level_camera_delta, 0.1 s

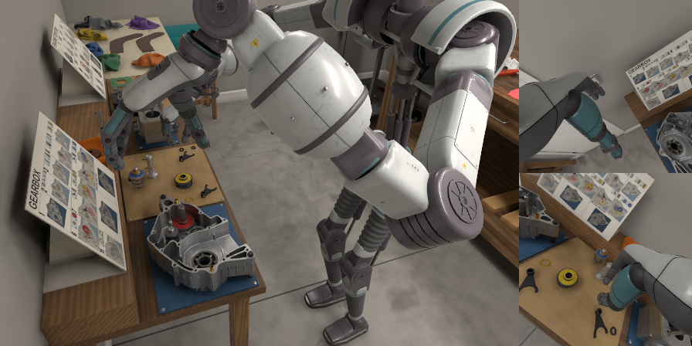R -271 771 1177, -2 100 -5, -85 -4 -52, 10, tips 22 35 153, 24 78 154, 9 55 92. L -156 375 548, 0 100 1, 94 0 35, 119, tips 22 14 152, 30 -130 154, 6 -130 154. Base. Camera 895, 2 61 79, 100 -3 0

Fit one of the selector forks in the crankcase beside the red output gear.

R494522531500498499490t501505499i501498499m500500498 L500500500500500500500 B500500500
